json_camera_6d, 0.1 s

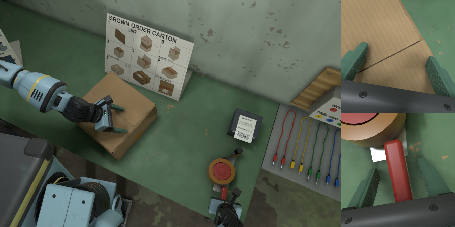R 210 344 977, 11 -5 99, 97 22 -10, 60. L -198 28 987, 62 20 76, 20 89 -40, 88. Base. Camera 1054, 0 -41 -91
{"right": {"position": [0.210, 0.344, 0.977], "rotation": [0.217, -0.973, -0.077, 0.970, 0.224, -0.099], "gripper": 0.060}, "left": {"position": [-0.198, 0.028, 0.987], "rotation": [0.761, -0.398, -0.512, 0.200, 0.895, -0.399], "gripper": 0.088}, "base": [0.000, 0.000, 0.000]}

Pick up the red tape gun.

{"right": {"position": [0.210, 0.344, 0.977], "rotation": [0.216, -0.973, -0.075, 0.970, 0.223, -0.099], "gripper": 0.060}, "left": {"position": [-0.198, 0.030, 0.994], "rotation": [0.768, -0.395, -0.504, 0.200, 0.896, -0.397], "gripper": 0.088}, "base": [0.000, 0.000, 0.000]}
